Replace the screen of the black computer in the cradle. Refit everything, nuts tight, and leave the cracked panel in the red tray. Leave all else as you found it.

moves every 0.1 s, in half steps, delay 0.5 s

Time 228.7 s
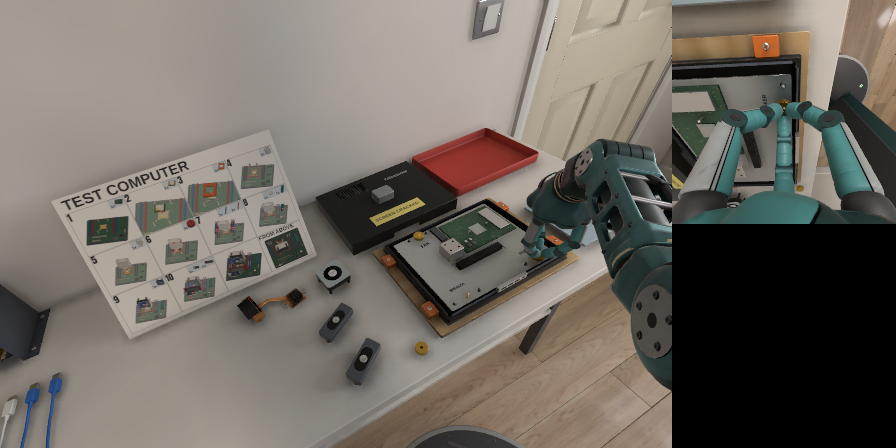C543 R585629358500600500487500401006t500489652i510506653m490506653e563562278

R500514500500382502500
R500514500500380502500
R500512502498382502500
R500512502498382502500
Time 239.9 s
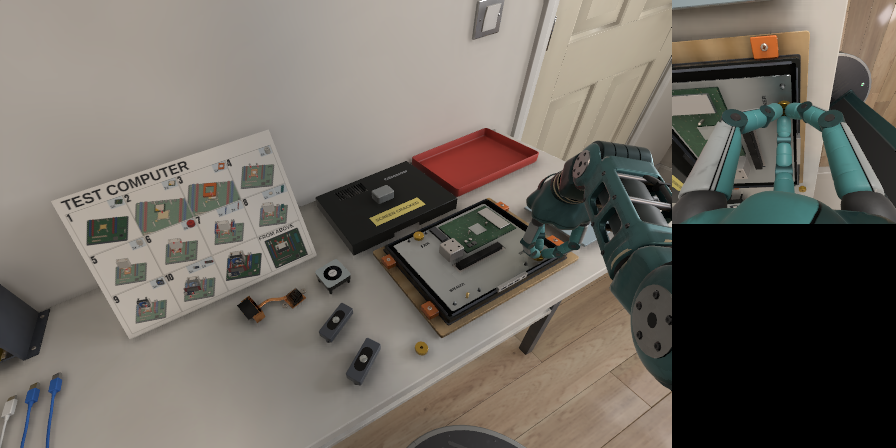C543 R585629358500600500487500401006t500489652i509505652m490506652e563562278

R500512502500382502500i501500502m499501502
R500512502500382502500
R498512502499382504500
R498514502497380503500
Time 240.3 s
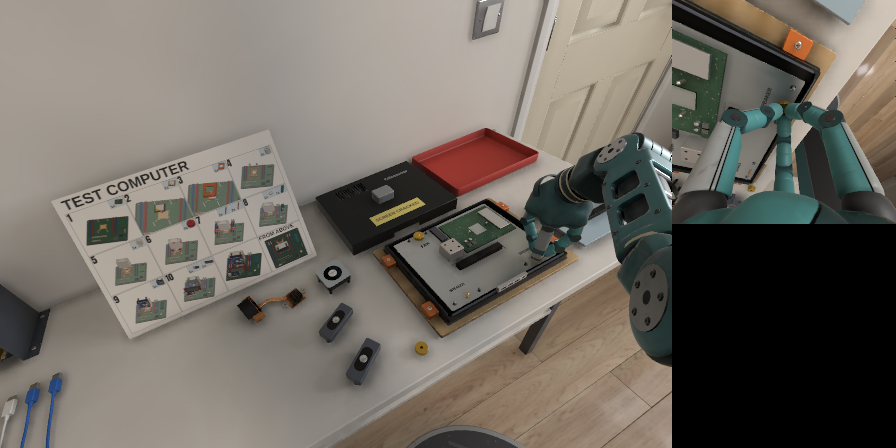C543 R585630358501600500545499411005t500489652i509505652m491505651e565562282

R498512502498386502500
R498504500498424502500
R496494499497474503500i502501502m498501502
R498492500499534504500
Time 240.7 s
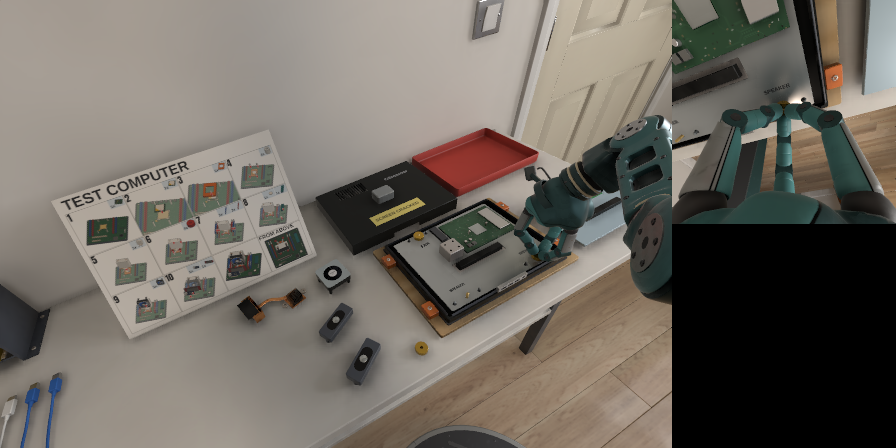C543 R585629358501600501596499472004t500489652i509505652m491505652e571560294

R498494500502582502500i502501501
R499498496500608500500i500500499m500500499
R498498498500614500500
R498500500502616500500
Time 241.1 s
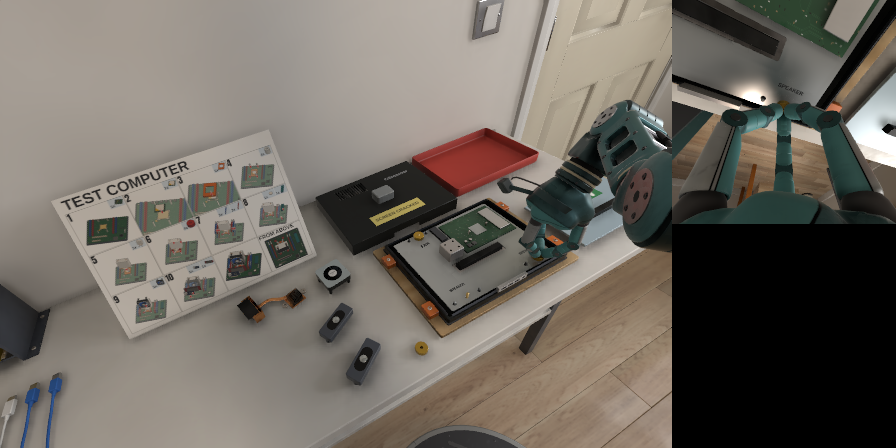C543 R585629358501600500594499535004t500489652i508505652m491505652e575557305

R498500500502616500500
R500500500500614500500
R500500500500614500500
R500500500502606498500
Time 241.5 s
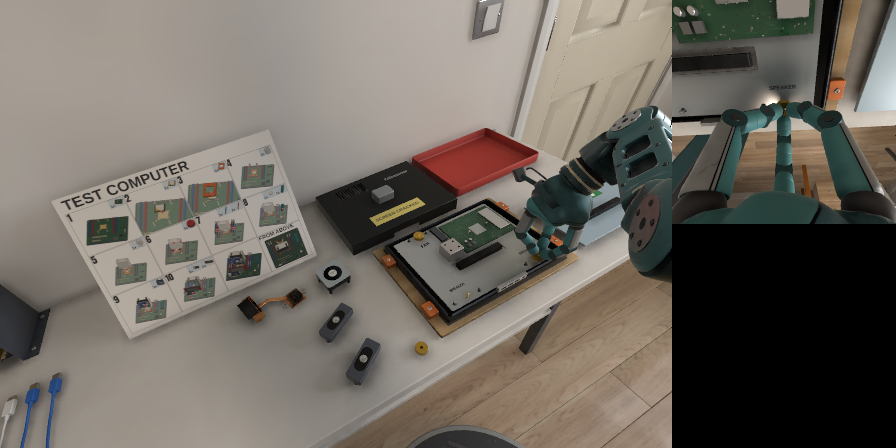C543 R585628358501600499597499477006t500489652i510506653m490506653e573559298

R498500500502596498500
R498504502502576500500
R498514502502542500500
R500520500500502500500
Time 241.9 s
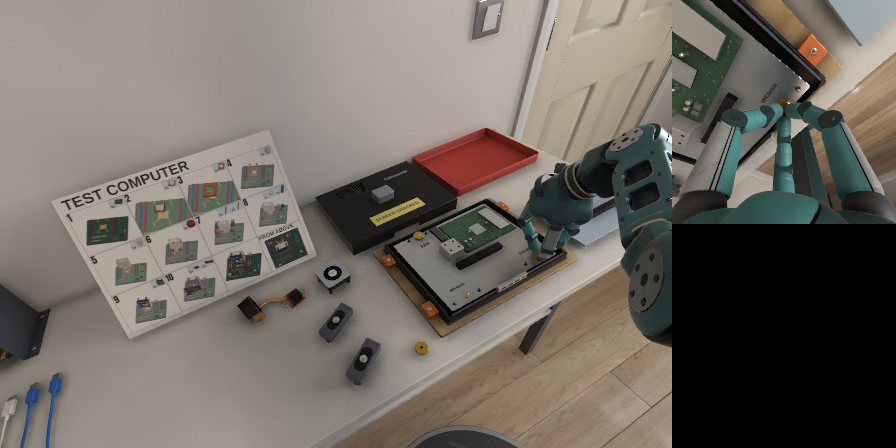C543 R585628358500600499549499413006t500489652i510506653m490506653e567562285

R500514498498458500500
R498512500498428500500
R498512502498406502500m501499500
R498512502500392502500i502501502
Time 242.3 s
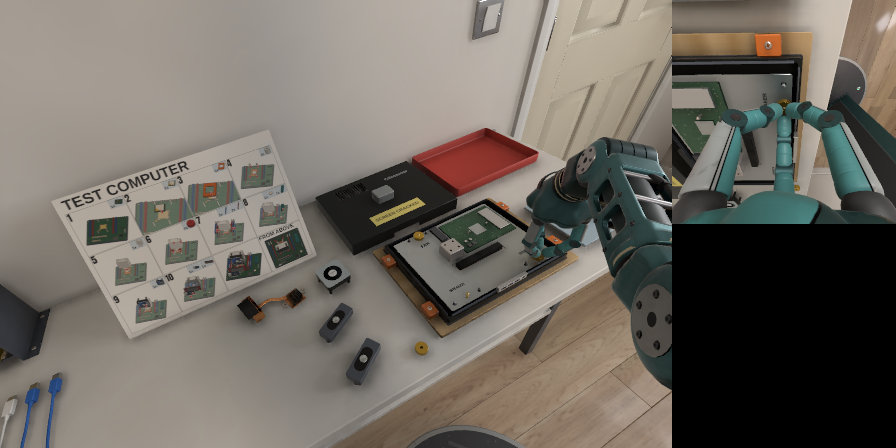C543 R585629358500600500488500401006t500489652i510506653m490506653e563562278

R498512502500384502500
R498512502500382502500t500500501
R498512502499382504500i503502503
R498512502499382504500m502499500
